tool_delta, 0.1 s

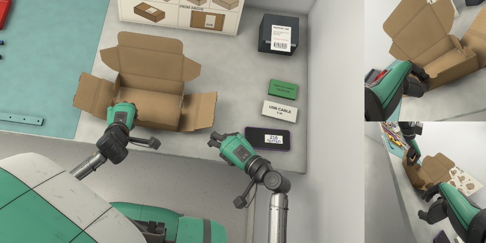R 131 975 270, -27 91 33, -62 -42 66, 31, tips 15 24 124, 23 70 125, 6 70 125, -10 40 66, -21 39 60. L -131 978 362, 1 98 18, -3 18 -98, 0, tips 15 -41 123, 25 -51 125, 6 -53 125, -10 -43 56, -22 -42 51. Base. Camera 1829, 2 94 34, 100 -3 0

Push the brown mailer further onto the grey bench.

R501500499500500500501t500500500i500500500m500500500l500500500 L499502503500500500500t505468483i494516492m498518489r500500500l500500500 B524506500
